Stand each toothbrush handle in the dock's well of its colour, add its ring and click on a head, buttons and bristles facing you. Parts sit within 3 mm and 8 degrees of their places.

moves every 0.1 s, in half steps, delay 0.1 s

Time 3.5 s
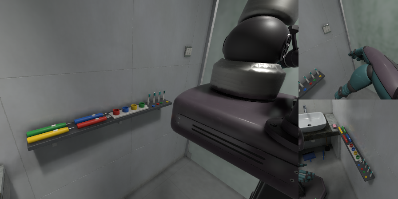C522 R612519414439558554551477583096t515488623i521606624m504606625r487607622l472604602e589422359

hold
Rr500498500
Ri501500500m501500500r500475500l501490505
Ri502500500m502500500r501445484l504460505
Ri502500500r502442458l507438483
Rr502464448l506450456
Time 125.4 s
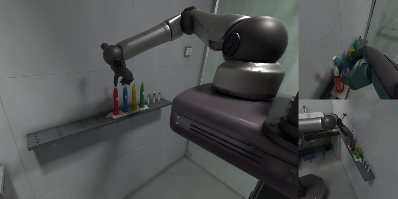C522 R463552436460582542569496573026t515526624i524567625m507567625r490541561l478540555e541475416

R584542544499502502500r500500502e574516511
R597552557r500500502l501499503e583520510
R605558564501502503500r500500502e591516506
R607560565r500500502l500500501e590516502
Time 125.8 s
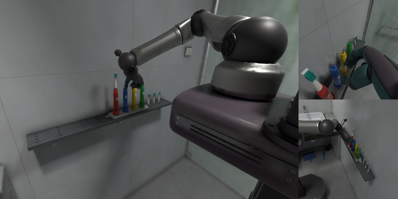C522 R477559444460582542569497572026t515526624i524567625m507567625r490541564l479538559e553477418

R608560561501502503500l500501501e590516498
R608560561e587518494
R609560559501504503500e586520492
R609560559501504503500e578524489
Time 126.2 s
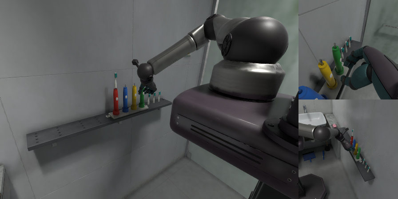C522 R496570455459581543570497571026t515526624i524567625m507567625r490541566l478539560e568480418

R608560561501504504500e575524486
R603558568501504504500e571526485
R593556579e558530486
R580552592501502503500
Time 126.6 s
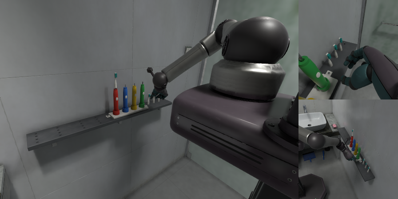C522 R514580466458580544572499570026t515526624i524567625m507567625r490541566l478539560e582484415

R567546604501502503500
R556542613
R544534617501502503500e494536506
R533530611e487538508
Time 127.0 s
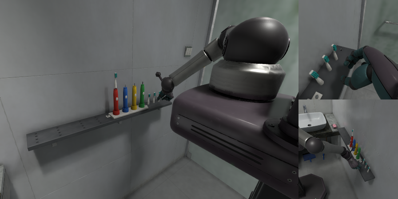C522 R526589485458579544572500569026t515526624i524567625m507567625r490541566l478539560e587489414

R523520591e485532507
R514512564500502500500
R505504534
hold
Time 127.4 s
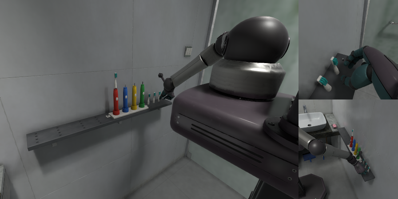C522 R530593500457579545573500569026t515526624i524567625m507567625r490541566l478539560e585495415

hold
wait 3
R499498497
R497498497
hold
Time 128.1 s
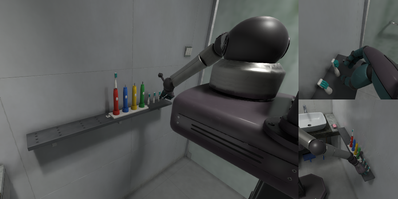C522 R530593501458579545573500568026t515526624i524567625m507567625r490541566l478539560e584495416

hold
hold
R492504504
R485512512
R478518520
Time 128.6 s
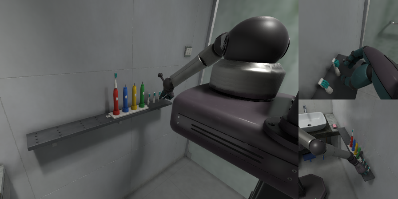C522 R529593501458579545573500568026t515526624i524567625m507567625r490541566l478539560e583496416

R478518522
R481514519
R485510514
R490506505
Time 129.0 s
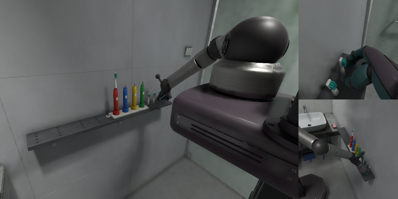C522 R526596505458579545573500568026t515526624i524567625m507567625r490541566l478539560e578499418

R495502502
hold
R501498498
hold
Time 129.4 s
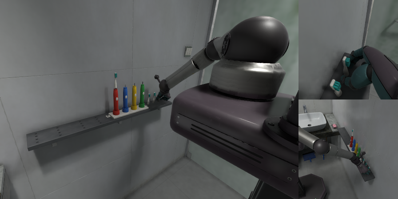C522 R524598507458579545573500568026t515526624i524567625m507567625r490541566l478539560e576501418

Rt500505500i500495500m500495500
hold
Rt500505500i500495500m500494500
Rt500505500i500495500m500494500
Rt500504500i500495500m500494500
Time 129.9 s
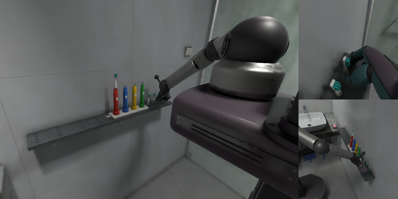C522 R524598507458579545573500568016t515531625i524562625m507562626r490541566l478539560e576501418

Rt500505500i500495500m500494500
Rt499505500i500495500m500497500
Rt499500500i500494500m500500499
Rt500505498i499498499m499496498
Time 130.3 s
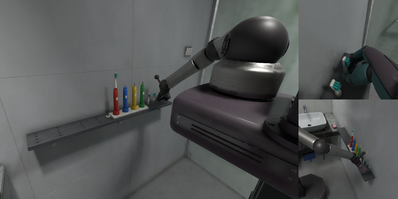C522 R524598507458579545573500568008t515534625i524557626m507557626r490541566l478539560e577501418

Rt501510496i498497498m499494497r500500497l501500497
Rt501509497i499499498m500496498
Rt501507498m500496499r500500497
Ri499497499r500500497l500500498
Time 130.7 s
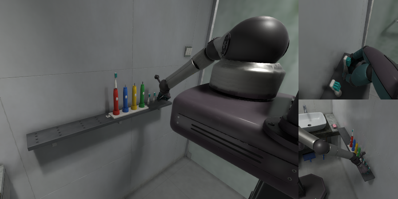C522 R524598507458579545573500568006t515535624i524557625m506557625r490541563l479539558e577501418

Rl500500498
hold
Rr500501498l500501498
R499496497
R499484497
R499470496
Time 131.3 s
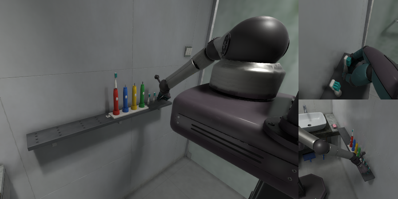C522 R524597507458579545573500568007t516535624i523558625m506557626r490541559l478540554e577501418

R501454492
R502448484e519460494
R503442467e524452492
R504440446501502498500e530444487
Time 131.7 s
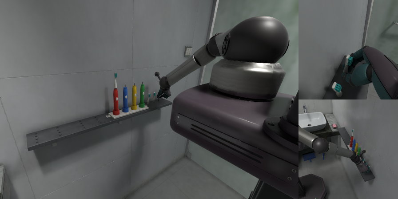C522 R524591506458579545573500568006t516535624i523558625m506556626r490541559l478540554e578495418

R503434425499502497500e533438484
R498428410499502497500
R485424404499502497500t499507498i500496499m500496498r500501499l500501499
R470424405499502496500t499508498i500495499r500501498l500501498
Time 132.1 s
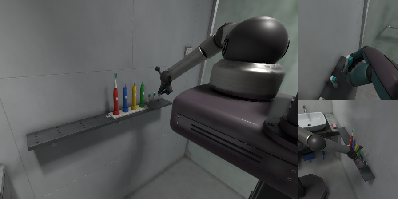C522 R525580495459579545574500568006t516535624i523558625m506556626r490541559l478540554e584485415

R450426408499504496500t499509498
R435430414r500501498e468446495
R422434420499502497500t500509497i499496498l500500499e456456499
R416436424499502497500e449464501
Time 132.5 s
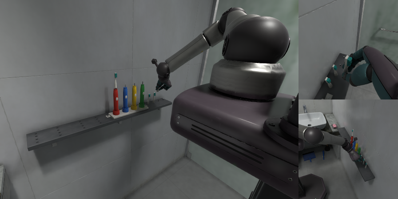C522 R518568479462580546575498566006t515535625i524557626m507556626r490542557l478541552e582473413

R409440428499502496500e439466504
R406442429499502496500e430474505
R401446431499502496500e421480506
R400450435499504497500t500507498e418486505
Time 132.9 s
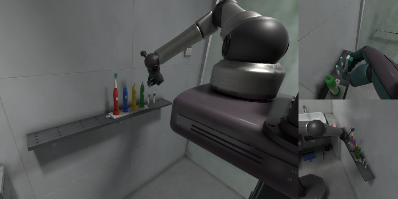C522 R503557467464581546576497565006t515536624i524557625m507556626r490543556l478541551e572467413

R397456438497504497500t500506498i499497499e409492504
R395462442498504495500r500500501l501500501e401500504
R393472448498504495500e397508502
R399484456499504496500r500499501e399514498
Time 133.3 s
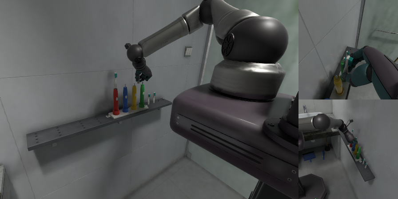C522 R485549457467583546577496564006t515535624i524557625m507556626r490543557l478541551e557465414

R420492468499504496500e414520497
R444498478
R470498489
hold
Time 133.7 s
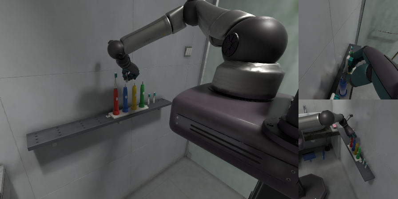C522 R469548450471584546578494562006t515535624i524557625m507556626r490542558l479541552e542468414

hold
R503500499
hold
hold
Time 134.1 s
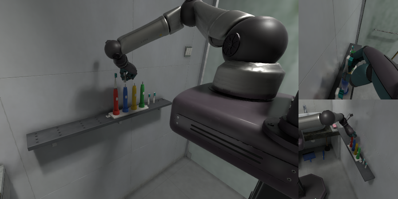C522 R468548450471584546578494562006t515535624i524557625m507556626r490542558l479541552e541468414

hold
R504498499
hold
R504498499
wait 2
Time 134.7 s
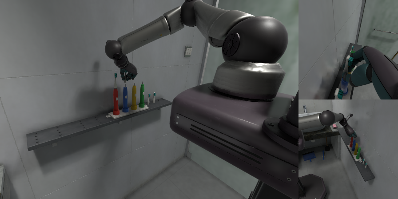C522 R468548450471584546578494562006t515535624i524557625m507556626r490542558l479541552e541468414

R503504499501500498500
R503508499499498496500
R501512498500498494500
R501514498499498496500
R501518498
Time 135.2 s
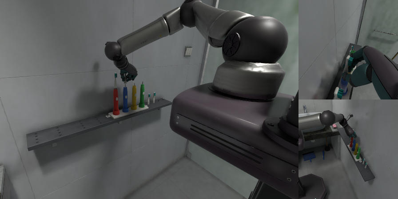C522 R468549450472585546578492562006t515535624i524557625m507556626r490542558l479541552e540469414

R503520499
R503518499
R503516499
hold
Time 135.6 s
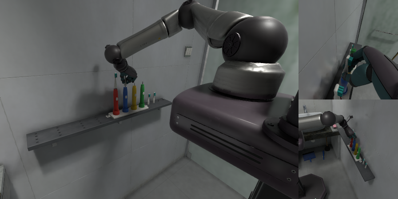C522 R468553450473585545578492563006t515535624i524557625m507556626r490542558l479541552e539470414

Rt500507498i499496499
Rt500508498
Rm499495498r499501499l500500499
hold
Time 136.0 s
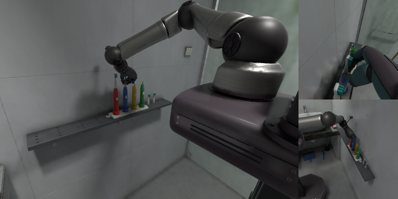C522 R468554450473585545578492563006t516535624i524557625m507556626r490542558l479541552e539471415

Rr500501499
R503496499
R504492499500498500500
R504490499500488500500t499507498m500496498
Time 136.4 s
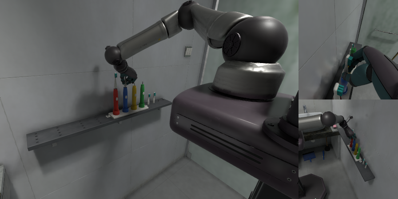C522 R468554450473585545577492563006t516535624i524557626m506556626r490543557l478541551e539471415

R506492502500478500500t499506499m500497499
R506494502500472500500r500499501l500500501
R506500502500472500500t500506498i500497499m500497498
R504502501502480501500
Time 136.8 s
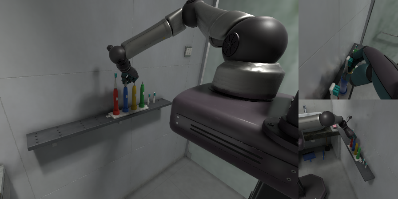C522 R469553450468585541569492572006t515535625i524557625m506556626r490543557l478541552e543469414

R503506499
hold
hold
R501500498
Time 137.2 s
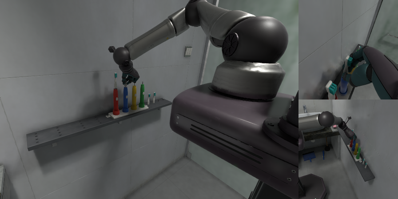C522 R469554450465585540564491576006t515535624i524557625m506556625r490542558l478541552e545468414

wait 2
R503500499
Rt500505499i499498499m500498499r500500501l501500501
Rt500502500i500499500m500499500r500500501l500500501
R503498499t500499500i500501500m500501500r500500499l500500499
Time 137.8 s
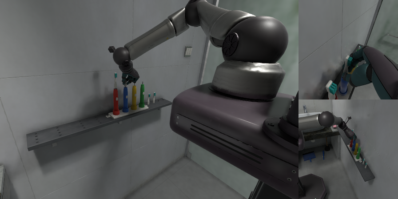C522 R468554450465585540564491576007t515535624i524557625m506556625r490542558l478541553e545468414

R503496499t500497500i500503500m500503500r500500499l500500499
R503494497t500495500i500505500m500505500
R513490486t500491500i500509500m500510500r500499504l500500502e513498500
R526486475t500495500m500508500l500499503
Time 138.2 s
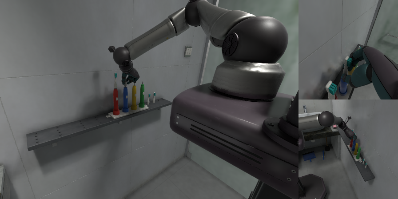C522 R469553450465585540564491576015t515531625i524561625m506560625r490542558l478541552e545468414

R538488471
R544494477r500500502l501497504
R552512497501502503500r500500502l501498503
R562528517501502504500l501499503
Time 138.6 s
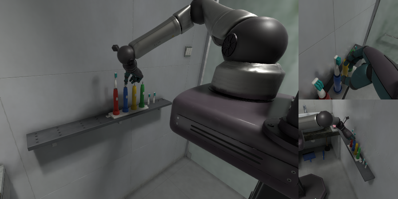C522 R475552446464585540564491576025t515526625i524567625m506567625r490541562l478539556e550465414

R576548537500504506500r500500502
R588558550500504506500e568530511
R594566558500506506500r500500502l500501501e568540511
R592570564502506507500e569542509
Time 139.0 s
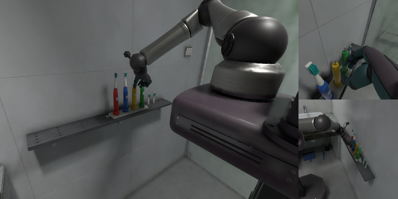C522 R488560453463583541566493575025t515527625i524567625m506567625r490541564l479538558e559467415

R588570569501506509500r500499501e564542505
R587570571501506509500e560546504
R584570574501506509500e558546503
R584570576499506508500e552550501
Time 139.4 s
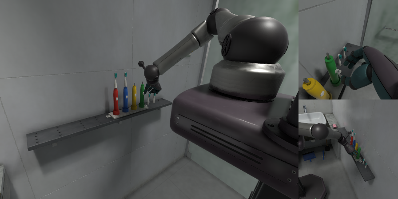C522 R503572465460581543569496572025t515527625i524567625m506567625r490540566l479539559e570475416

R576570580500506506500e546554501
R568570583500506506500
R554566589
R541560589501502504500
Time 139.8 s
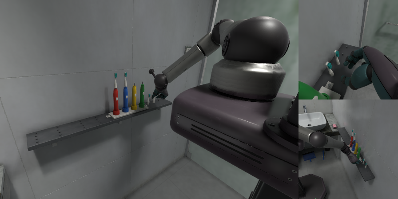C522 R516585479458579544572499570025t515527625i524567625m506567625r490540566l479539559e579484416

R525544574501502503500
R511530553
R503512529
R499504510
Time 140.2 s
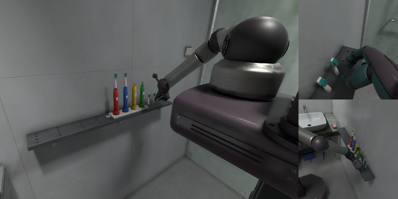C522 R520593492457579544572500569025t515527625i524567625m506567625r490540566l479539559e578492417

hold
hold
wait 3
R498496495
hold
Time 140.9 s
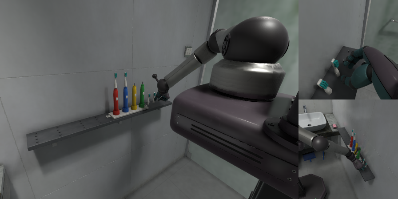C522 R520593493458579545573500569025t515527625i524567625m506567625r490540566l479539559e577493418

hold
R501498498
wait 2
R492504506
R485512514
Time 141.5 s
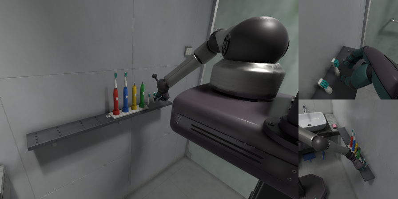C522 R520593493458579545573500569025t515527625i524567625m506567625r490540566l479539559e577492418

R478516520
R478518520
R480516516
R485512514
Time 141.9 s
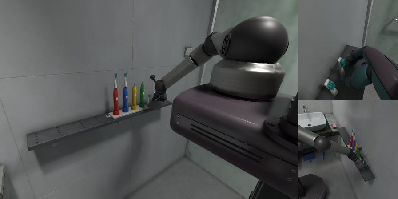C522 R516596497457579545573500569025t515527625i524567625m506567625r490540566l479539559e573495419

R491506507
R495502502
hold
hold
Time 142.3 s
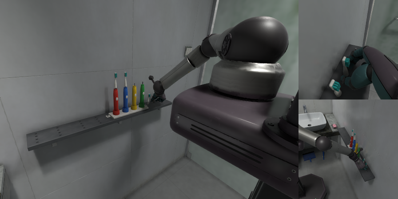C522 R514598498458579545573500569025t515527625i524567625m506567625r490540566l479539559e571498419

hold
Rt500506500i500495500m500495500
hold
Rt500505500i499494500m500495500
Rt500505500i499494500m500494500
Rt500505500i500494500m500495500
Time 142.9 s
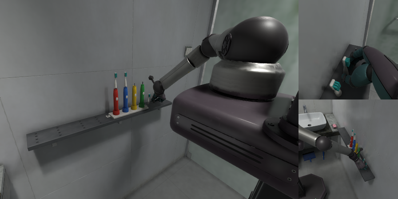C522 R514598498458579545573500569015t515532625i524562626m506562626r490540566l479539559e571498419

Rt500505500i500494500m500494500
Rt500500499i500498500m500494500
Rt500505498i499497499m500498499
Rt501511497i499496498m500498498r500500498l500500498
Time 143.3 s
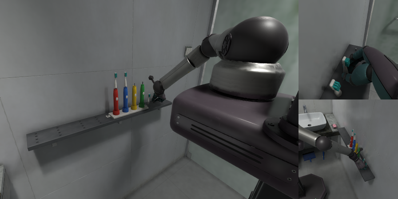C522 R514597498458579545573500569008t515534625i524557626m506557626r490540566l479539559e571498419

Rt501511497i499497498r500500497l501500497
Rt501509497
Ri499495499m499496498r500500497l501501498
Rt500507498r500500497l500500498
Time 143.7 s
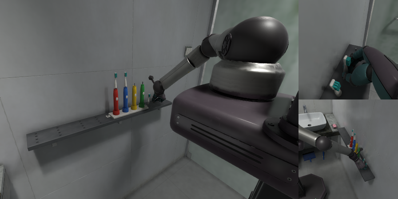C522 R514598498458579545573500569006t516536624i524558625m507557626r491540563l479539557e571498419

R501498498
Ri499495498m500496498r499500497l500500498
Rt501509498l500501498
R501496498r500501498l500501498
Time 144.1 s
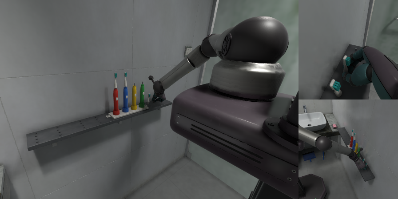C522 R514597498458579545573500569006t515535624i524557626m506557625r490540560l479540554e571498419

R501484498r500501498l500501498e504494499
R501468496e511482498
R501450490
R502438482t500509497r500501499l500501499
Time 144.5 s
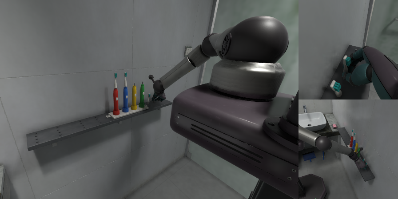C522 R514596498458579545573500569006t515536625i524557626m506557625r490541557l478541552e572497419

R503426461
R502416441501498498500
R502408422r499502499e531416479
R496402414499498496500e528412474
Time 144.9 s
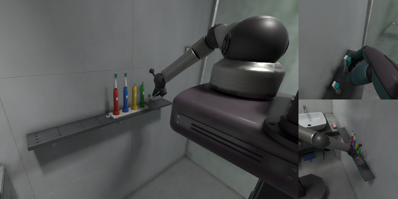C522 R515584493458579545573500569006t515536624i524557626m506557625r490542556l478542551e575486418

R487400411
R469400413499498496500
R446406418
R426412426499496497500
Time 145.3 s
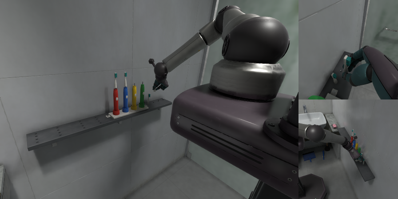C522 R513567478459580544572498569006t515536624i524557626m506557625r489543556l478542551e579471413

R409422432499496497500e446452492
R398430439499496496500e437466497
R393444448499496496500e425484503
R394458457500496494500e422492505
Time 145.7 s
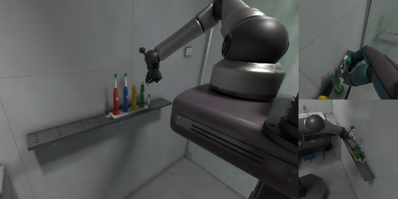C522 R499553467460581543571497571006t515536624i524557626m506557625r489543556l478542551e570461411

R411474469499496496500
R435488479499496496500
R465496490
hold
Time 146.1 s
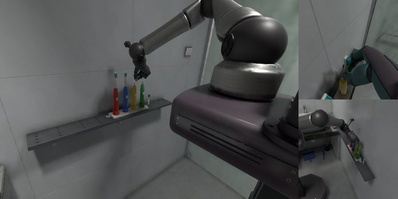C522 R482548461461582542569495572006t515536624i524557626m506557625r489543556l478542551e558460412

hold
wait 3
R503500499
hold
hold
